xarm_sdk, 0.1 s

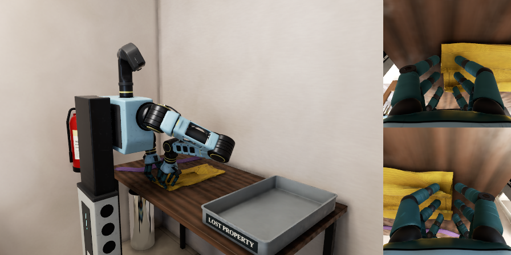R 235 -47 30, 3 26 -97, -100 -1 -3, 26, tips 18 -21 131, 19 21 131, -19 22 131, -19 -21 131. L 232 57 29, 4 -25 -97, 100 0 4, 27, tips 18 21 131, 19 -21 131, -19 -22 131, -19 22 131. Base. Camera -483 -1104 562, 63 75 -18, 77 -64 0
right.set_servo_cartesian([235.0, -47.0, 29.6, -178.0, 14.9, -89.1])
right.set_gripper_position(201)
right.move_thumb(18.3, -21.2, 130.9)
right.move_index(18.6, 21.5, 131.3)
right.move_middle(-18.6, 21.9, 130.8)
right.move_ring(-18.6, -21.0, 131.5)
left.set_servo_cartesian([232.1, 56.8, 29.0, 177.7, 14.5, 89.4])
left.set_gripper_position(202)
left.move_thumb(18.5, 21.3, 131.1)
left.move_index(18.6, -21.4, 131.2)
left.move_middle(-18.6, -21.8, 131.1)
left.move_ring(-18.6, 21.7, 131.4)
base.move(0.0, 0.0, 0.0)

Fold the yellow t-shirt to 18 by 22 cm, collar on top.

right.set_servo_cartesian([235.1, -46.7, 26.3, -177.5, 15.3, -89.5])
right.set_gripper_position(199)
right.move_index(18.6, 21.5, 131.2)
right.move_middle(-18.6, 22.0, 130.7)
right.move_ring(-18.6, -21.1, 131.4)
left.set_servo_cartesian([233.1, 56.8, 25.7, 177.8, 15.0, 89.9])
left.set_gripper_position(206)
left.move_index(18.6, -22.1, 131.1)
left.move_middle(-18.6, -21.8, 131.0)
left.move_ring(-18.6, 21.8, 131.3)
base.move(0.0, -0.1, 0.0)
